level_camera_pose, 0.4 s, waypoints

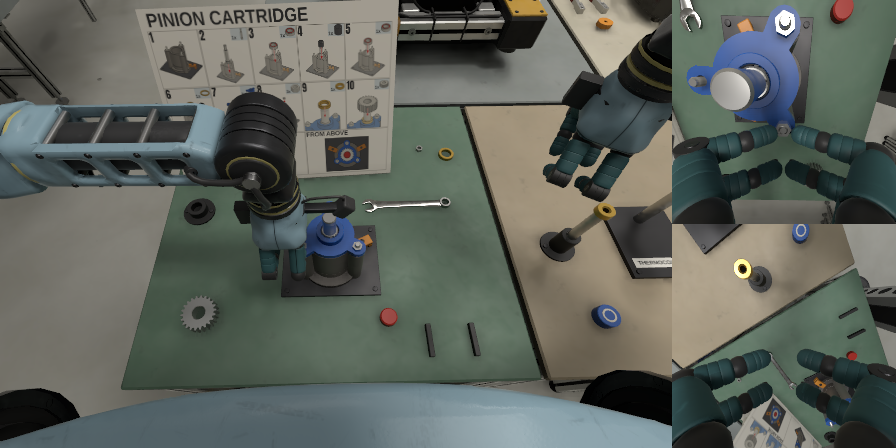R 286 328 260, -1 100 1, -49 0 -87, 22, tips 19 -19 109, 19 19 109, -19 19 109, -19 -19 109. L -69 439 206, 0 100 0, 3 0 -100, 11, tips 19 14 109, 19 -13 109, -19 -9 107, -19 9 107. Base. Camera 544, 0 87 49, 100 0 0
R571582315499600501451500413022t500500500i500500500m500500500r500500500 L483610302500600500503500400011t500500500i500500500m500500500r500500500 B500500500

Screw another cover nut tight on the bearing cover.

R571582315499600500451500413021 L485610298500600500588500452012t500501500i500499500m500496501r500505502
